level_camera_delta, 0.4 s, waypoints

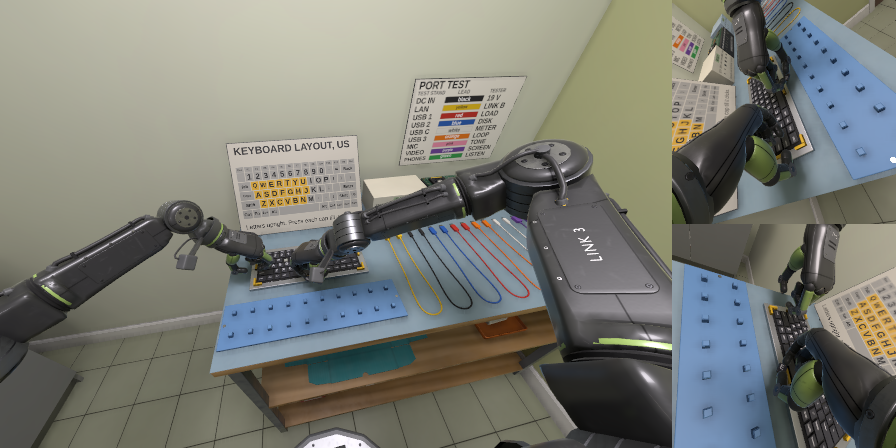R -70 487 359, 0 100 1, -88 -1 47, 4, tips 18 33 107, 18 59 108, 7 45 63, -10 43 56, -22 42 51. L -219 476 374, -7 100 4, -96 -6 -28, 11, tips 17 -28 106, 18 -66 108, 7 -44 74, -10 -40 66, -22 -39 60. Base. Camera 516, 0 64 77, 100 0 0

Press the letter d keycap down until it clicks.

R470500560500569500496t500505497i501493497m500500500r500499501l501500501 L430470430497487494501t500500500i500500500m500500499r500500499l500500500 B500500500
